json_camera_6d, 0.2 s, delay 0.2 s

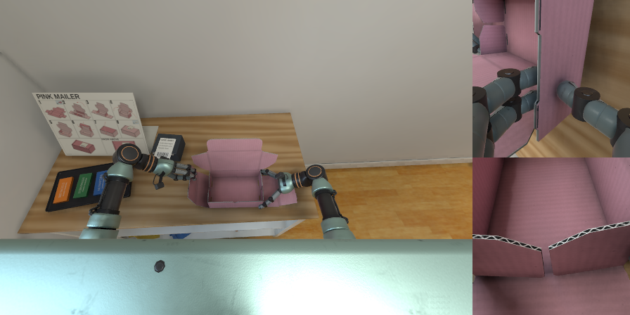R 102 130 776, -86 25 44, 1 -86 50, 126, tips 0 -84 141, 12 76 145, -12 74 146. L -180 77 709, 72 34 60, -69 38 61, 11, tips 0 13 143, 12 -14 146, -12 -15 147. Base. Head 0 60. Camera 770, 0 -50 -86
{"right": {"position": [0.102, 0.130, 0.776], "rotation": [-0.504, -0.438, -0.744, 0.007, -0.864, 0.503], "gripper": 0.126, "thumb": [0.000, -0.084, 0.141], "index": [0.012, 0.076, 0.145], "middle": [-0.012, 0.074, 0.146]}, "left": {"position": [-0.180, 0.077, 0.709], "rotation": [0.021, 0.859, -0.511, -0.694, 0.380, 0.611], "gripper": 0.011, "thumb": [0.000, 0.013, 0.143], "index": [0.012, -0.014, 0.146], "middle": [-0.012, -0.015, 0.147]}, "base": [0.000, 0.000, 0.000], "head": [0.001, 1.042]}

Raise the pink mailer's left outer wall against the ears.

{"right": {"position": [0.102, 0.132, 0.779], "rotation": [-0.505, -0.450, -0.737, 0.007, -0.855, 0.518], "gripper": 0.126, "thumb": [0.000, -0.062, 0.149], "index": [0.012, 0.067, 0.148], "middle": [-0.012, 0.045, 0.153]}, "left": {"position": [-0.187, 0.086, 0.726], "rotation": [0.020, 0.861, -0.509, -0.625, 0.408, 0.666], "gripper": 0.107, "thumb": [0.000, 0.074, 0.140], "index": [0.012, -0.056, 0.147], "middle": [-0.012, -0.056, 0.147]}, "base": [0.000, 0.000, 0.000], "head": [0.001, 1.042]}
